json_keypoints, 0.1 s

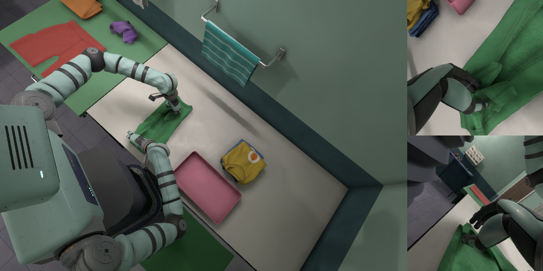R 279 141 24, -14 39 -91, -31 86 41, 24, tips 13 21 104, 18 58 105, 3 57 105. L 505 201 33, -15 37 -92, -34 85 40, 25, tips 13 -21 105, 18 -60 106, 3 -58 105. Base. Camera 323 -230 1037, 24 22 -95, 85 -52 10
{"right": {"points": [296.2, 95.2, 133.4, 286.1, 122.4, 14.9, 272.5, 160.5, 33.1], "thumb": [12.7, 20.9, 104.2], "index": [17.9, 58.4, 105.0], "middle": [3.2, 57.3, 104.7]}, "left": {"points": [522.3, 156.4, 142.9, 497.0, 220.1, 41.9, 512.5, 181.5, 23.8], "thumb": [12.6, -20.8, 104.6], "index": [17.8, -59.9, 105.7], "middle": [3.1, -57.6, 105.1]}, "base": [0.0, 0.0, 0.000]}

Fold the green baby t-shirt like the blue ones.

{"right": {"points": [296.2, 95.8, 136.0, 288.7, 117.4, 15.5, 272.7, 161.9, 35.3], "thumb": [12.4, 17.1, 104.8], "index": [17.9, 61.4, 105.0], "middle": [3.0, 60.8, 105.5]}, "left": {"points": [522.5, 158.2, 144.7, 497.3, 220.9, 42.2, 515.1, 176.7, 23.6], "thumb": [12.6, -17.8, 104.6], "index": [17.8, -60.9, 105.7], "middle": [3.2, -60.6, 105.0]}, "base": [0.1, -0.2, 0.000]}
